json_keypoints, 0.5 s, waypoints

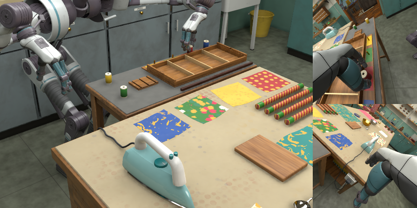R 603 -574 188, 0 0 -100, 100 0 0, 119, tips 21 -14 152, 30 130 154, 6 130 155. L 624 280 53, 0 0 -100, -9 100 0, 44, tips 21 -26 153, 30 -90 155, 6 -90 155. Base. Camera 1597 -1317 808, -51 69 -51, 80 60 0
{"right": {"points": [602.8, -574.1, 308.2, 533.3, -574.1, 188.1, 672.3, -574.2, 188.2], "thumb": [21.3, -13.5, 151.9], "index": [30.0, 129.6, 153.6], "middle": [5.7, 130.3, 154.5]}, "left": {"points": [624.9, 280.3, 173.2, 621.6, 311.6, 53.1, 627.1, 248.1, 53.3], "thumb": [21.0, -25.6, 153.2], "index": [30.1, -89.7, 154.9], "middle": [5.5, -89.9, 154.7]}, "base": [0.0, 0.0, 0.000]}

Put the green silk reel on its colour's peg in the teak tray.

{"right": {"points": [602.8, -574.2, 308.1, 533.3, -574.2, 188.1, 672.3, -574.3, 188.2]}, "left": {"points": [625.2, 272.2, 197.6, 621.8, 304.6, 77.5, 627.5, 239.0, 77.7], "thumb": [21.2, -24.9, 153.2], "index": [30.1, -90.0, 155.0], "middle": [5.5, -90.9, 154.7]}}
